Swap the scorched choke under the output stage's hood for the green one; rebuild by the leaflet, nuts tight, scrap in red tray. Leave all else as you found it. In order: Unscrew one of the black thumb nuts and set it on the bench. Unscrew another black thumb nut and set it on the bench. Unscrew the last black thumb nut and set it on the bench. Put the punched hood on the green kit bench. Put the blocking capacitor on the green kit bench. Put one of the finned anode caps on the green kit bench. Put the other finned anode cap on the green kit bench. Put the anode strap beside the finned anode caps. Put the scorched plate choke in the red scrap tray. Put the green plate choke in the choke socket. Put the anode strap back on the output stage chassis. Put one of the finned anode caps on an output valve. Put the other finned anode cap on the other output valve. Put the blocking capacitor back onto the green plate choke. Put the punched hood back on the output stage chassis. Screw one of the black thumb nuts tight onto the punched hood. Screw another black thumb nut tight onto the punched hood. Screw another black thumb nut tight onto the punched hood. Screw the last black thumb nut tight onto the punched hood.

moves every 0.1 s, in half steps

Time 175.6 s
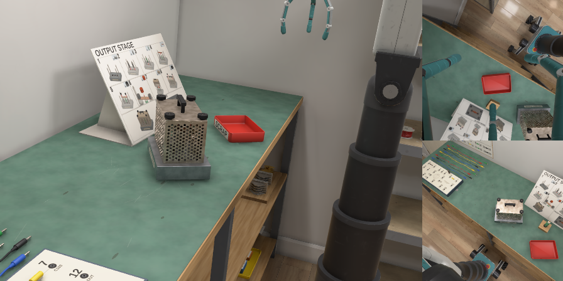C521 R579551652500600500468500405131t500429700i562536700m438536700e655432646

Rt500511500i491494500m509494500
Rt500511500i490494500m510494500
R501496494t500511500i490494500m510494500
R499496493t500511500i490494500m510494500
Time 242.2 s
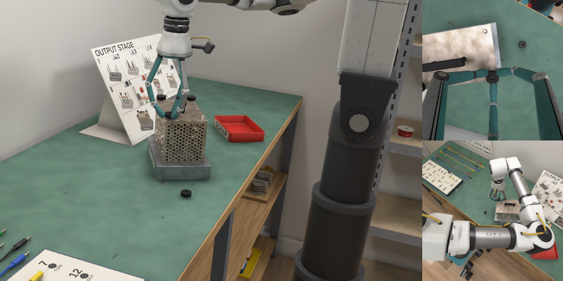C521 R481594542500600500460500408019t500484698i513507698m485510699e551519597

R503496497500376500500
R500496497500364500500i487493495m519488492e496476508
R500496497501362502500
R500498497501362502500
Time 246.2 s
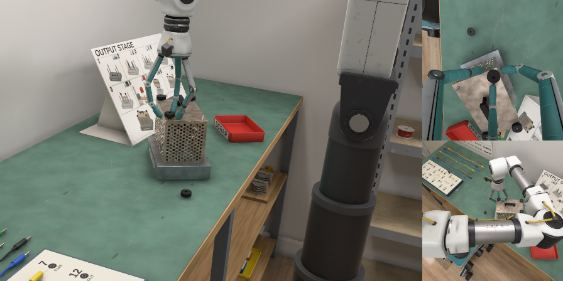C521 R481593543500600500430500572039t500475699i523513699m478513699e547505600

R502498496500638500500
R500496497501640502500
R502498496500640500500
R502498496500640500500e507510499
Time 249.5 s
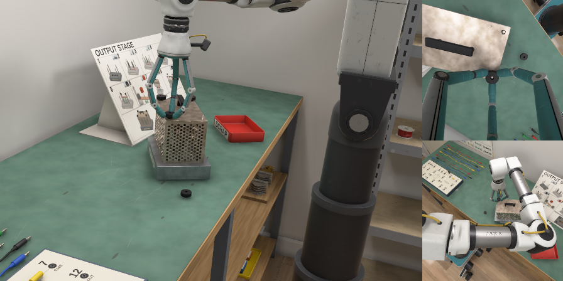C521 R481593542500600500503500400020t500484698i512508698m484509698e551518597

R503496497501362502500
R502496496500362500500t500510497i487491494m517493494
R502496496500362500500i487491495e498478507
R502496496500360500500
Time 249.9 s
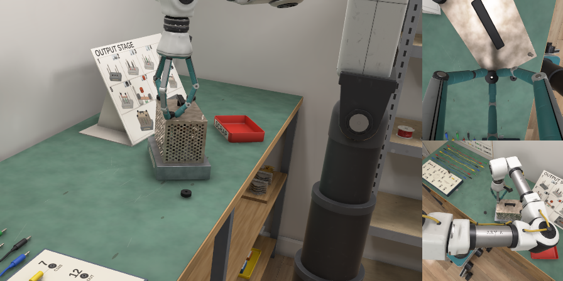C521 R481593543500600500574500433020t500483698i513507698m485509698e550515598

R502496496500360500500t500513496i484490494m518492494
R502496496500360500500t500515495i481489492m520490492
R502496496500362500500t500517494i479487490m523489491
R503496495500362500500m522489491
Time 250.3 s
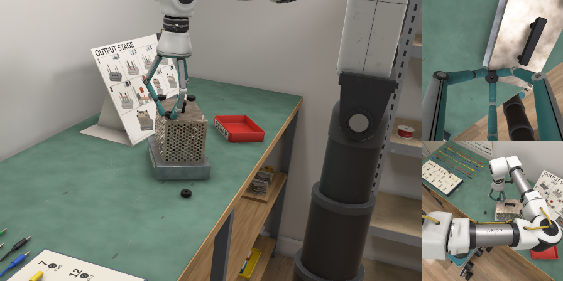C521 R481593543500600500600500508019t500483698i513507698m486509698e549512598

R503496495500360500500e501480507
R503496495500360500500i478488490
R505496496500360500500
R505496496500362500500
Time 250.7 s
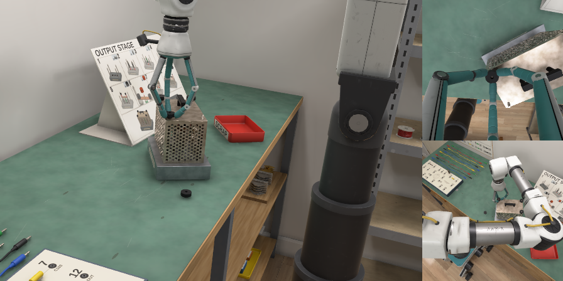C521 R481593543500600500563500578019t500483698i513507698m486509698e548509599

R505496496500362500500
R506496495500362500500m520488491
R506496495500360500500
R506496495500360500500e502480506
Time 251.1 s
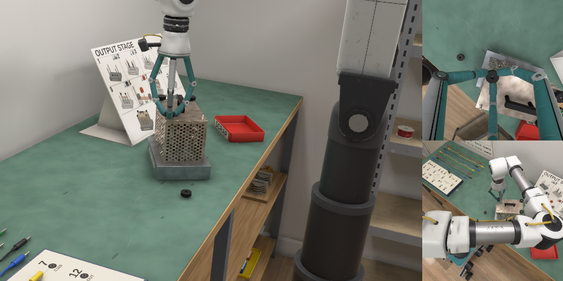C521 R480593543499600500487500599019t500484698i514507698m486509698e548507599

R505496496502360499500
R505496496502360499500i477486489m520486491
R506496498502360499500
R506496498499362498500
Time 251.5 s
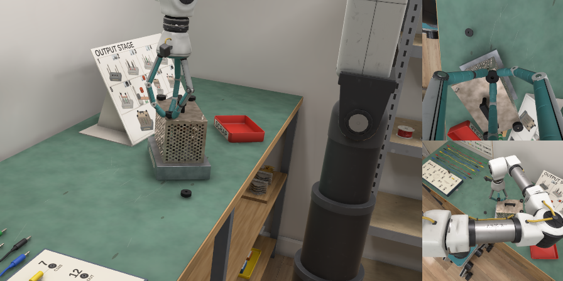C521 R480593542499600500419499559019t500484698i513507698m486509698e547504599

R506496498499362498500
R506496498502368499500t500512497i483489493m515489494
R506496498502404499500t500504499i494496498m505496498
R506496498502446499500t500499500i501500500m501500500
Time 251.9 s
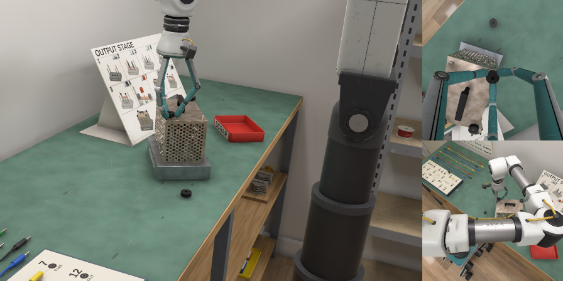C521 R481593542500600500400500494021t500484698i514509699m484510699e546503600

R504496499t500498500i501500500m500501500
Rt500497500i502500500m500501500
Rt500497500i502499499m499500499
Rt500495500i505501499m496502499
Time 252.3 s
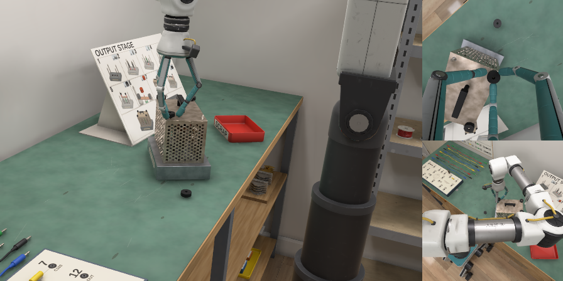C521 R481593542500600500401500490027t500481698i517510699m483511699e546503600

Rt500495501i507502500m495502500
Rt500495501i506503501
R500498497500524500500t500497501i503502501
R500498497500568500500t500498501m499500501
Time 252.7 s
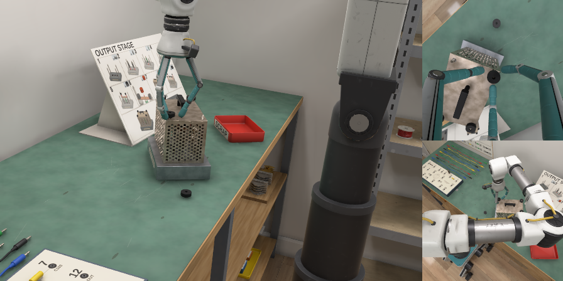C521 R481593542500600500400500496038t500475699i523513699m479513699e546503600

R500498497500608500500e507504502
R502498496501630502500
R500498497501636502500
R502498496501638502500
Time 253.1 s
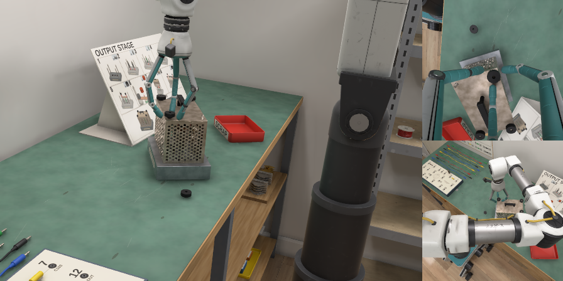C521 R481593542500600500423500564039t500474700i523513699m478513700e546504599

R502498499500638500500
R503498497500638500500
R502496499500638500500
R502498496501640502500e510510502
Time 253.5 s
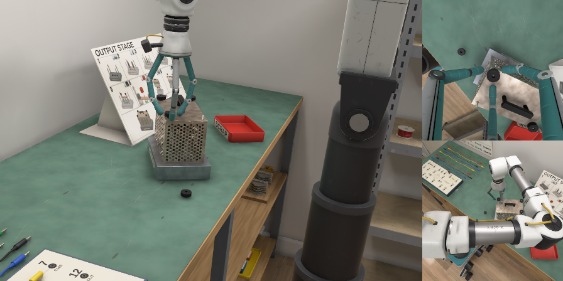C521 R481593543500600500493500600039t500474700i523513699m478513700e547507599

R500498497501640502500
R500498497501640502500
R500498497500638500500
R502498496500638500500
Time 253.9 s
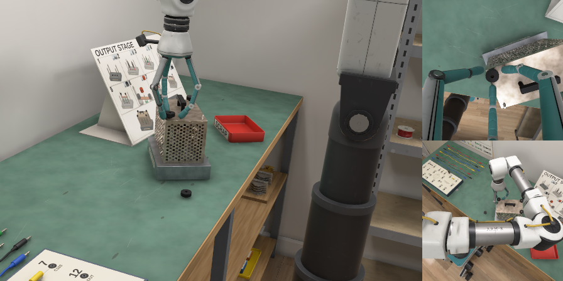C521 R481593543500600500568500573039t500474700i523513699m478513700e548509599

R502498496500638500500
R502498496501638502500e508510501
R500498497501638502500
R502498499500640500500
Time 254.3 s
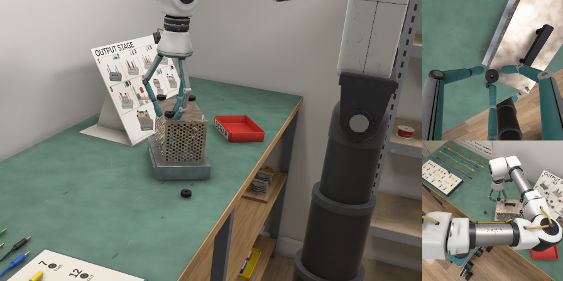C521 R481593542500600500600500502039t500474700i523513699m478513700e549511599

R503498497500640500500
R503496497500640500500
R502496496500638500500
R500498497500638500500
